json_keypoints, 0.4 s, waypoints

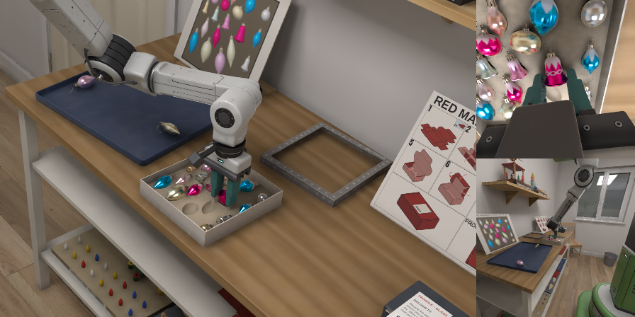R 615 -350 43, 0 0 -100, 14 -99 0, 33. Base. Camera -292 -1285 1087, 57 57 -59, 75 -66 9
{"arm": {"points": [615.0, -350.4, 163.3, 611.4, -324.3, 43.4, 618.7, -376.4, 43.3]}, "base": [0.0, 0.0, 0.000]}

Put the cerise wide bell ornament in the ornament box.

{"arm": {"points": [614.7, -350.1, 153.6, 611.0, -322.2, 33.6, 618.9, -378.3, 33.7]}, "base": [0.1, 0.0, 0.000]}
